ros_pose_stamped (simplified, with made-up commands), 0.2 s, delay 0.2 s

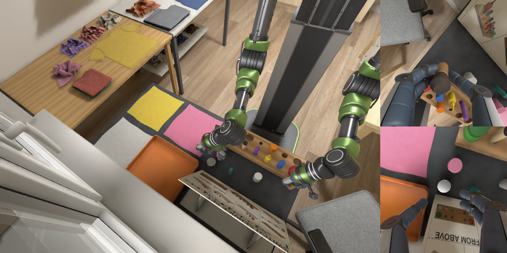R 582 -220 134, 1 0 -100, -23 97 0, 62, tips 0 -40 145, 12 39 147, -12 39 146. L 555 134 129, 0 0 -100, 50 -87 0, 17, tips 0 16 145, 12 -18 147, -12 -18 147. Base. Camera 933 -79 1000, -43 -29 -85, -46 88 -7
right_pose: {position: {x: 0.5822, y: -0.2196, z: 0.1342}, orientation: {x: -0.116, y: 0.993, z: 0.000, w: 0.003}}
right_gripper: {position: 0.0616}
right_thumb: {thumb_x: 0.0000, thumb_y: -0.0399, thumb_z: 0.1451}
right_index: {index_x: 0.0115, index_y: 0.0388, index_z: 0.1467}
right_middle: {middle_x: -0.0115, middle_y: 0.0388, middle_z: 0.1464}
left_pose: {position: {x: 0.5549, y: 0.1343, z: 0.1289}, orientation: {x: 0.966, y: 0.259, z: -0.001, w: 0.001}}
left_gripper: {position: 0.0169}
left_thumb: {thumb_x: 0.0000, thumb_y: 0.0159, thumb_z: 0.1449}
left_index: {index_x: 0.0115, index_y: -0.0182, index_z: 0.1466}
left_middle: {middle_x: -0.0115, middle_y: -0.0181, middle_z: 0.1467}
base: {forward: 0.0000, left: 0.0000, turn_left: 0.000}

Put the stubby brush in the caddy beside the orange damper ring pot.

right_pose: {position: {x: 0.5821, y: -0.2196, z: 0.1344}, orientation: {x: -0.116, y: 0.993, z: 0.000, w: 0.003}}
right_gripper: {position: 0.0617}
right_thumb: {thumb_x: 0.0000, thumb_y: -0.0402, thumb_z: 0.1451}
right_index: {index_x: 0.0115, index_y: 0.0394, index_z: 0.1466}
right_middle: {middle_x: -0.0115, middle_y: 0.0392, middle_z: 0.1464}
left_pose: {position: {x: 0.5078, y: 0.1076, z: 0.1426}, orientation: {x: 0.960, y: 0.280, z: 0.002, w: -0.003}}
left_gripper: {position: 0.0024}
left_thumb: {thumb_x: 0.0000, thumb_y: 0.0058, thumb_z: 0.1411}
left_index: {index_x: 0.0115, index_y: -0.0094, index_z: 0.1437}
left_middle: {middle_x: -0.0115, middle_y: -0.0098, middle_z: 0.1441}
